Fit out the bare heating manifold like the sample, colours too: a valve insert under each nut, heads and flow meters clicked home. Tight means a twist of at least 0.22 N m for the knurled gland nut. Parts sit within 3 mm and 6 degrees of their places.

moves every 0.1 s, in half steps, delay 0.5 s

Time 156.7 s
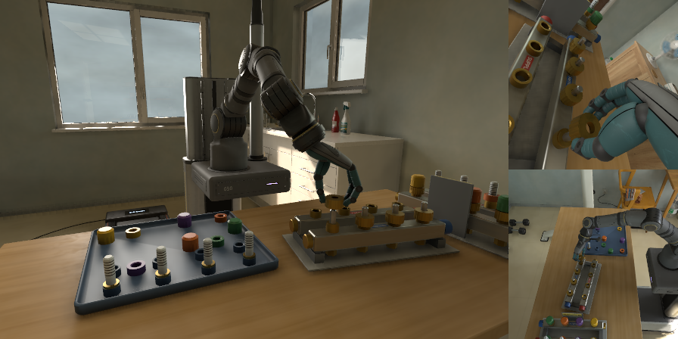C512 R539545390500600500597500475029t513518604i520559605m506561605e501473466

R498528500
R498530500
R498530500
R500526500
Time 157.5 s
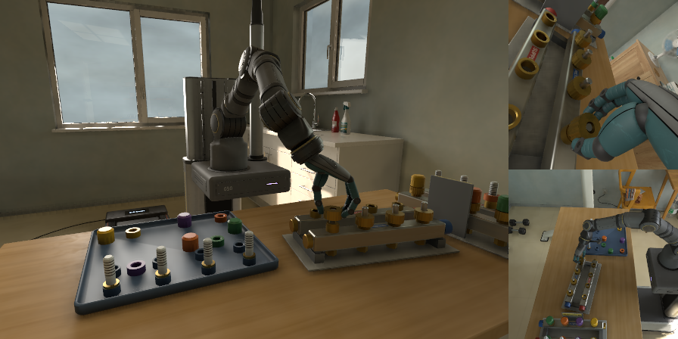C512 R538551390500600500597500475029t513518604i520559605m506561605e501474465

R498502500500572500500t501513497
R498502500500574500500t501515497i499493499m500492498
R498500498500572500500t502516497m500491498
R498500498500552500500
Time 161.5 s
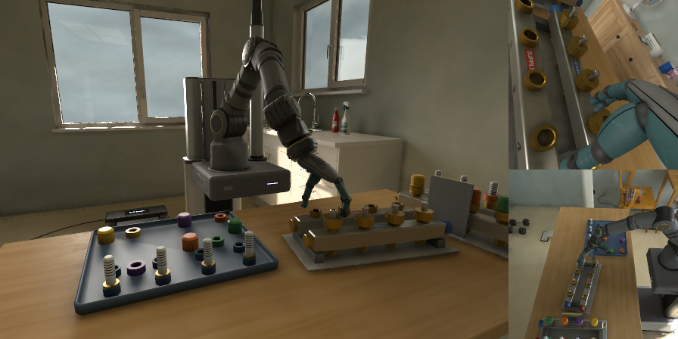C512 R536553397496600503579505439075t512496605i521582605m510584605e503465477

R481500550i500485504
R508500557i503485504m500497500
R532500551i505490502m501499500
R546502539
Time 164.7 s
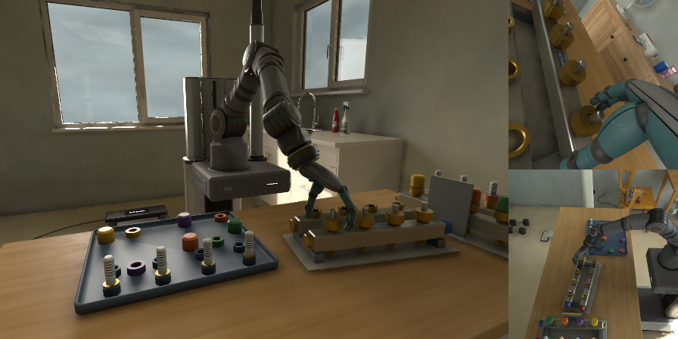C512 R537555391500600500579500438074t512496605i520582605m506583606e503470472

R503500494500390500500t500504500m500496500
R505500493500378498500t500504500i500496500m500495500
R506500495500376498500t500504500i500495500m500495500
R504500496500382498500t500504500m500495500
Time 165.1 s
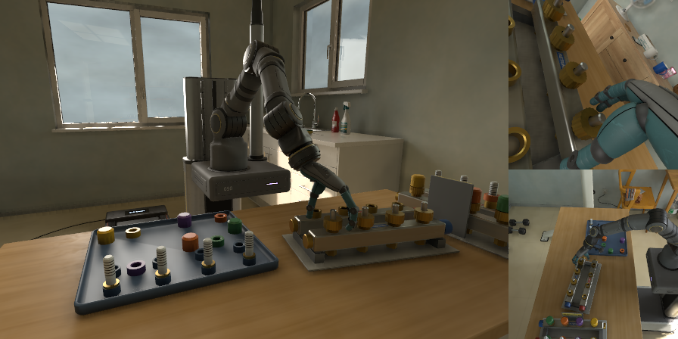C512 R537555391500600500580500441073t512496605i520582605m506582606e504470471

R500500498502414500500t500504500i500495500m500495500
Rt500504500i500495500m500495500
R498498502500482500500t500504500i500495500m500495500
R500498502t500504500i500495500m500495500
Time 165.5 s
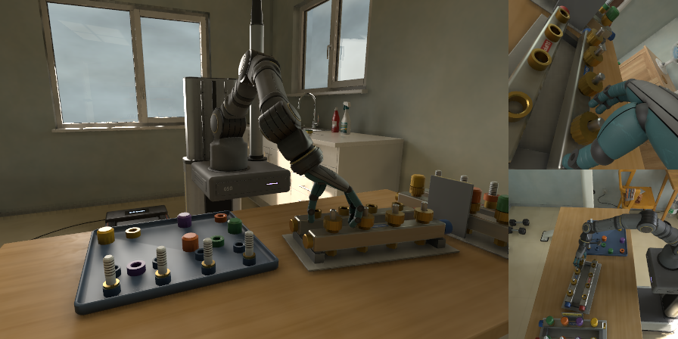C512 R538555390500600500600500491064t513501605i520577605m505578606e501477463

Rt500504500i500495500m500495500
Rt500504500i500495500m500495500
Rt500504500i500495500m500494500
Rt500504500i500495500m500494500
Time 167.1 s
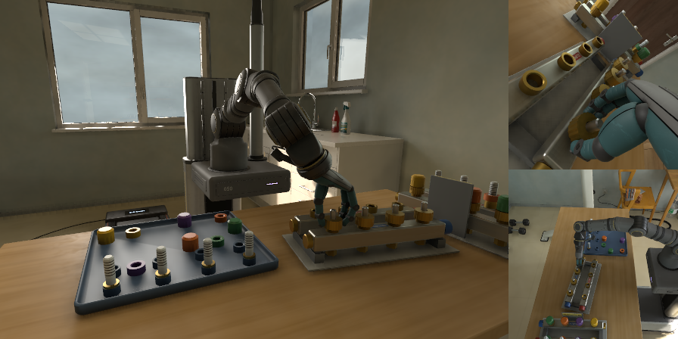C512 R539556390500600500597500523031t512516605i520559605m506559605e499490454

R496500500500628502500t504521494i498490497m500489496
R494502499500628502500t506523493i498489497m499486495
R494502497500628502500t508523493m499484494e628554593
R491500495498626500500t509522494m498482494
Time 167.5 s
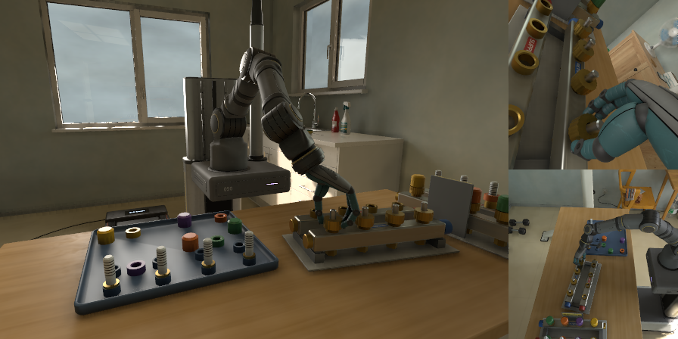C512 R539556390500600500588500452029t511516605i520557605m505558605e503473468

R494496497496616502500t511521494i497488496
R496494498494602503500
R502494502496570502500t514522494i496485496m499486495
hold
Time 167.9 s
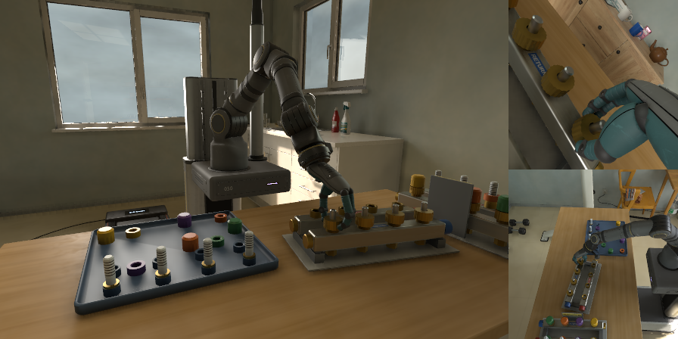C512 R539556390500600502536502407028t507519603i521557605m506561606e516472480

hold
Rt515523493
R502498502500502502500
hold
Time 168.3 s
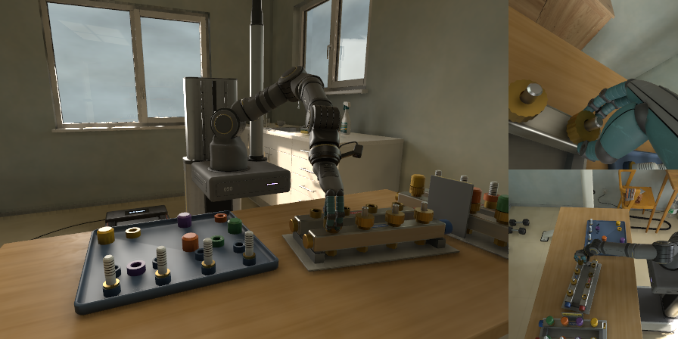C512 R538556389501600500479500402027t507518604i521558605m505558606e533488491

Rt516524493i497486495m499486494
hold
R502498502502508502500
R500498502502522502500
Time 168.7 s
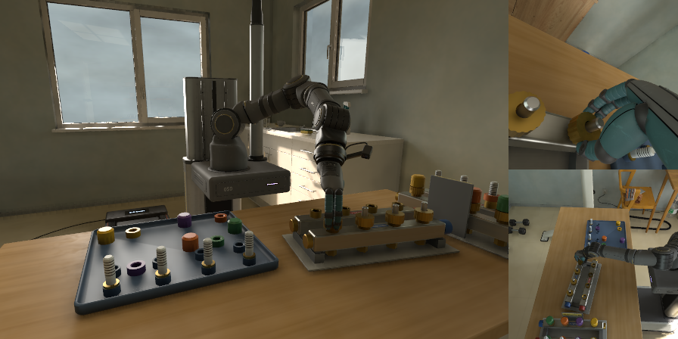C512 R538556389501600500473500404027t507518604i520558606m505558606e534490492

R500500500502526500500t516524493
R500498502500522500500
hold
Rt517525492
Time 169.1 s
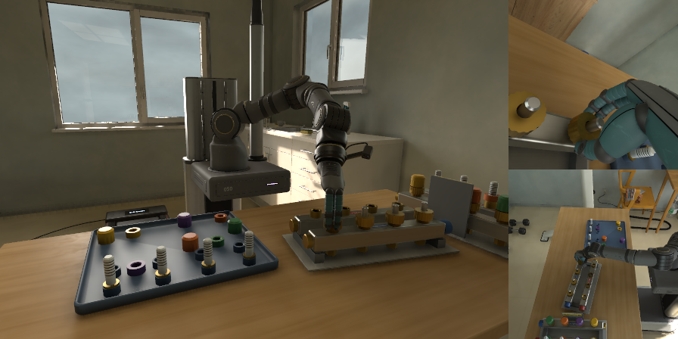C512 R539556389500600499473500404028t509518604i520558605m505559606e535491492

Rt507524492
hold
R498500502502502502500t496517495i498486496m500485494
R496500502502514502500t495517495
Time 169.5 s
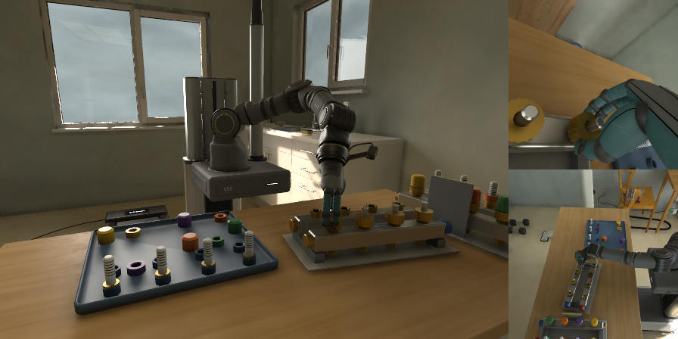C512 R539556389501600499462500407028t516518605i520558605m504559606e536494492

R496500502502524502500t494517495
R496500504502524502500
R496500504502516502500t494518495i499487496
hold
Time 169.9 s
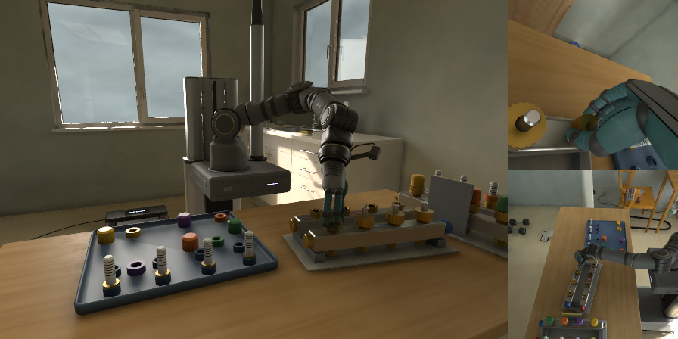C512 R539556389501600499461499408024t524522603i519557605m504559606e536495492

Rt495519494i498488496
hold
Rt494520494m502484493
Rt497510497i499494498m501492497
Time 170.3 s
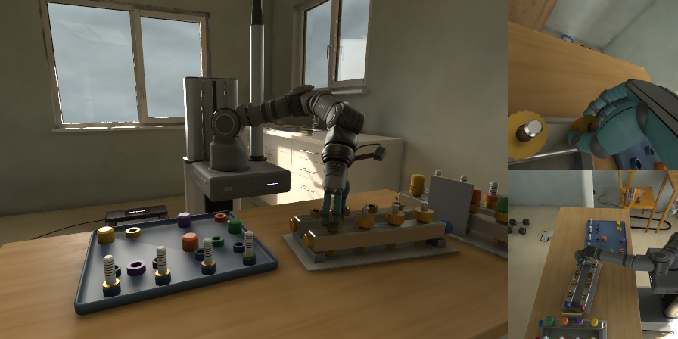C512 R539556389501600499452500412025t520520604i519556605m503559606e537497491

R494498505t501500500i501500500m499500500
Rt501499500i501501500m499500500
R494498505t500498500i500501500m499501500
R494482503t499498500i500501500m500501500e500498502
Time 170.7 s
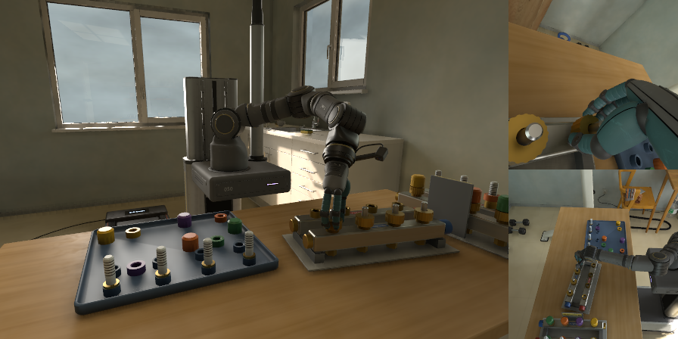C512 R539556389501600499450500413025t519520604i519556605m504559606e537498490

R496454502502498502500t499497500i499502500m499502500e496486504
R487424507502494502500t497491500i499509499m500507499e493468513
R470406517500490500500t495490500i499513499m501509499
R439414533500484500500t495493500i500510500m502507499
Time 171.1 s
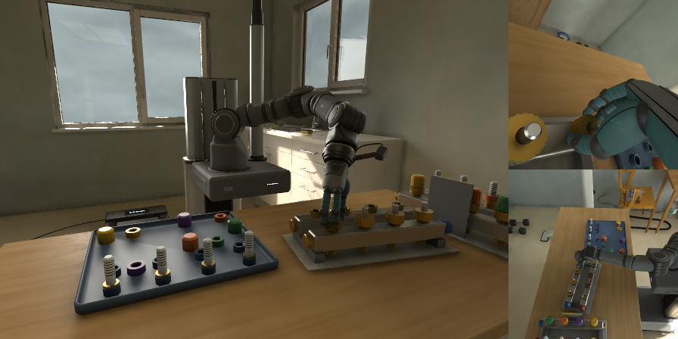C512 R539555389501600499450500413029t520518604i521559605m503561606e537498490

R409442550500478500500t496497500i500504500
R384472562500472500500
R373498572502464500500
R369516574502454502500t499500500
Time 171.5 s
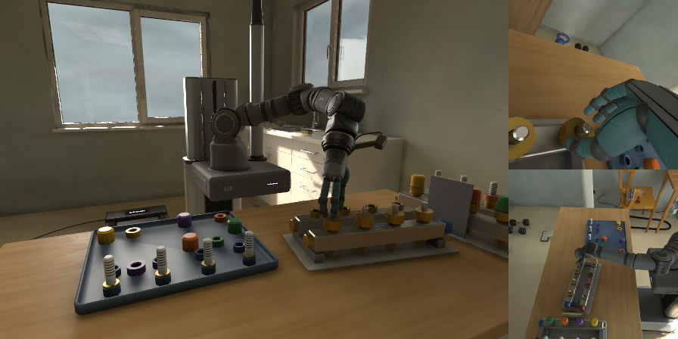C512 R538548390500600500452500413039t518513604i520564605m503565606e536496491

R369530574502444502500
R380542567502442502500e333372497
R401546557502444502500e327398480
R422548546502450502500e332428469
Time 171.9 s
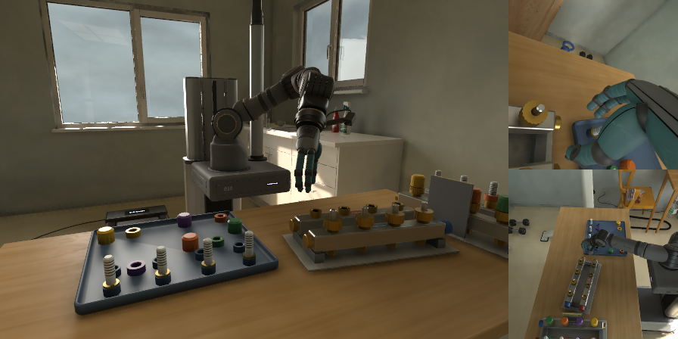C512 R524538398501600499463499407050t514508604i520571605m505571605e533483500

R436546539502454502500e342452466
R449542530500458500500e376474469
R460536520498464500500e421490474
R471534513498468500500e467500475
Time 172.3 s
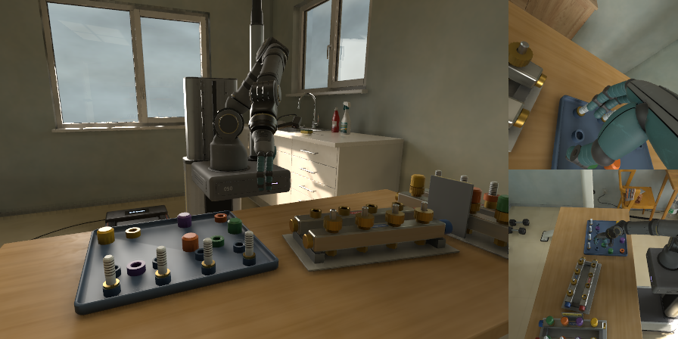C512 R502543410501600500495500400050t513508604i520571605m505571605e506457504

R475536511498472502500
R477538510500472500500
R479542510500472500500
R483548508500472500500
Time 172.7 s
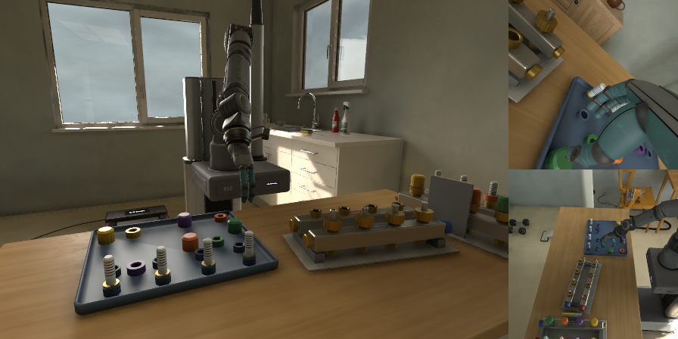C512 R493551416501600501519501402050t513508604i520571605m505571605e484451498

R488548503498474500500
R492534499
hold
hold
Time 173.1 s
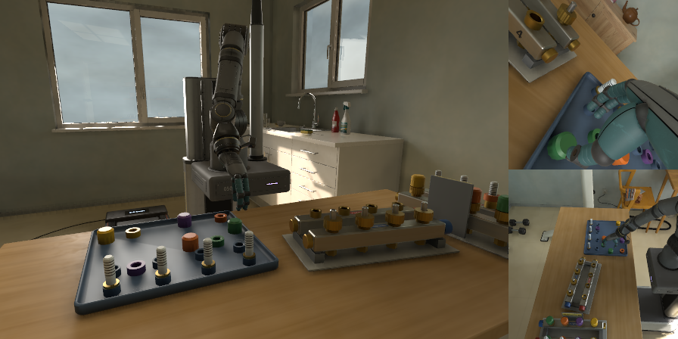C512 R490557418500600501534500406050t513508604i520571605m505571605e485452494

hold
R500500500
hold
Rt500503500i500498500m501499500
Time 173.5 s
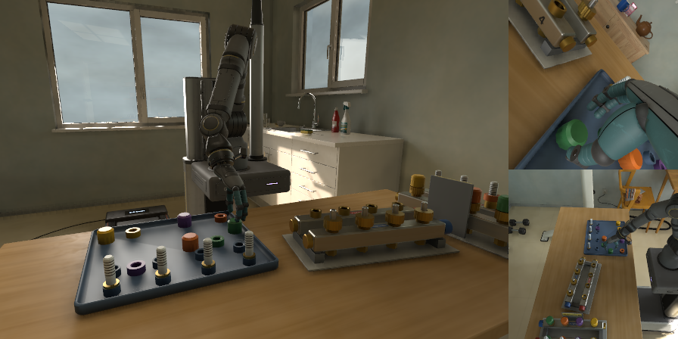C512 R488563418500600500544500410050t513508604i520571605m505571605e489455488

R500516500t500506500i500494500m501495500
R500536500
R500540498t500505500i500495500m500495500
R500528498t500504500i500495500m500495500
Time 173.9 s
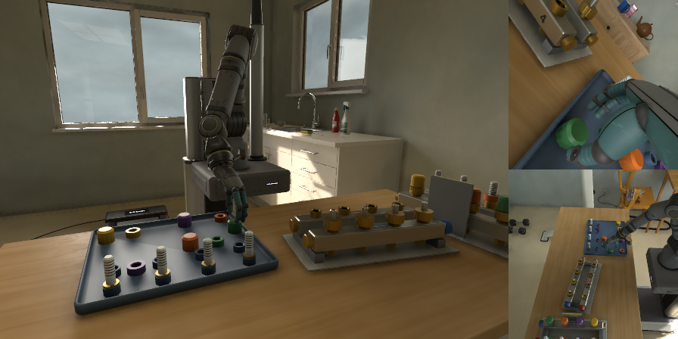C512 R488563418500600500545500411050t513508604i520571605m505571605e489455487

Rt500504500i500495500m500495500
Rt500504500m500495500
Ri500496500m500495500
Rt499504500i500496500m500495500
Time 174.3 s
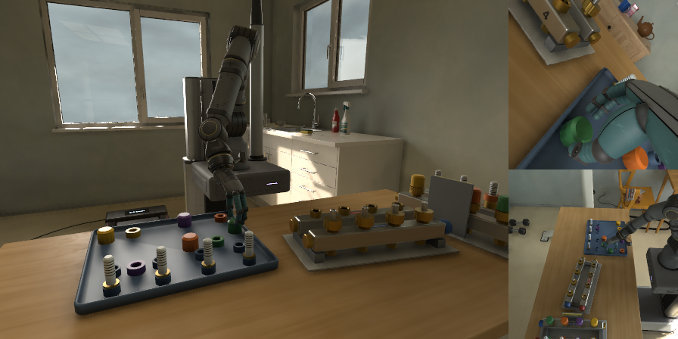C512 R488567419500600500545500411040t513513604i520565605m506566605e492457483

Rt499499500i500496500m499500500
R500498500t500502500i500501500m500499500
R500472500t501509498i499498499m500496498
R500440500t502517497i499495499m500493498
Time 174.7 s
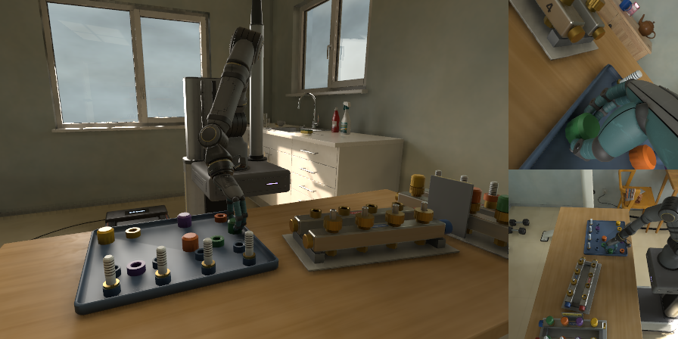C512 R488569418500600500545500410031t513517604i520560605m506560605e493458482

R500436498t502518496i499492498m500491497
R498454498i499491498
Rt501516496i499490498m499490497
R500494498
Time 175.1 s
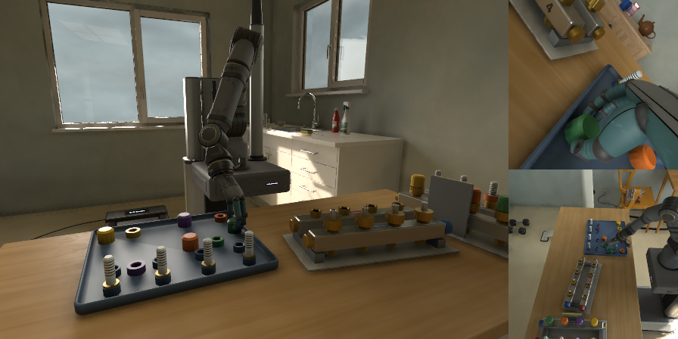C512 R488569418500600500545500410031t513516605i520559605m505560605e493458482

Rt501517496i499491498
hold
hold
R526482495500498500500
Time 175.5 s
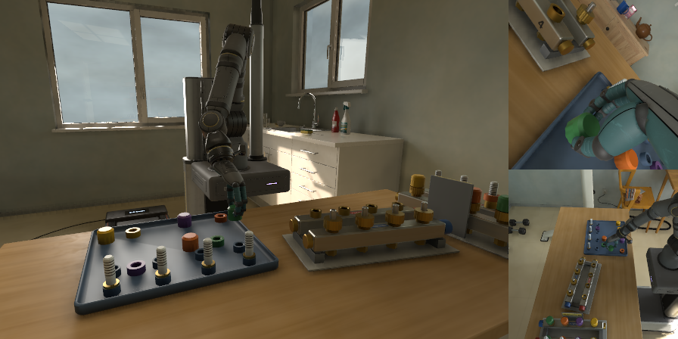C512 R488560418500600500545500411027t514519604i520559605m506559605e487454490

R555466490500496500500
R591452484500492500500
R615450480500492500500
R630452476500490500500
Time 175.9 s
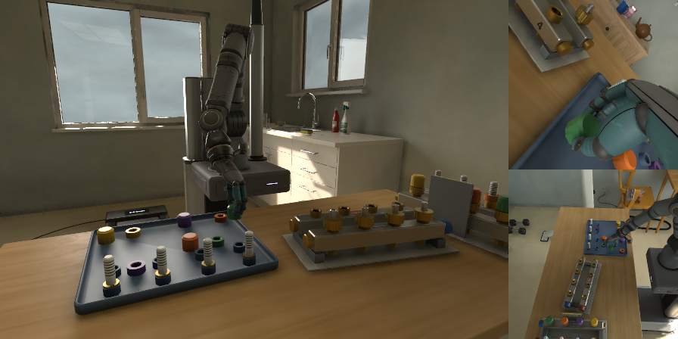C512 R488560418500600500545500410027t513519604i520558605m505558605e487454490

R638456475500490500500
R642462475500488500500
R644466477500488498500
R644470477500488498500e578524496
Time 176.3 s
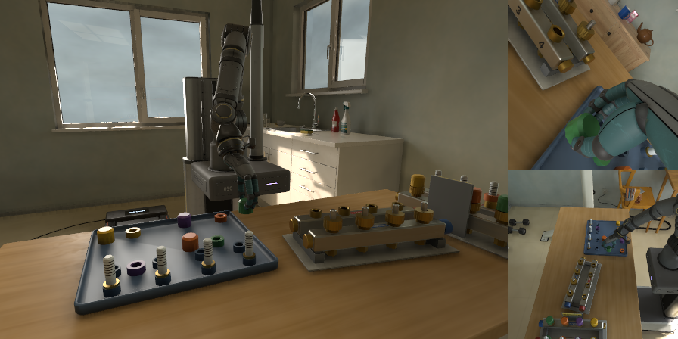C512 R500554417500600500547500412027t513519604i520558605m505558605e486452494

R644474477500488498500
R644476477500488500500
R644478477500486500500t500517495
R644480477500486498500
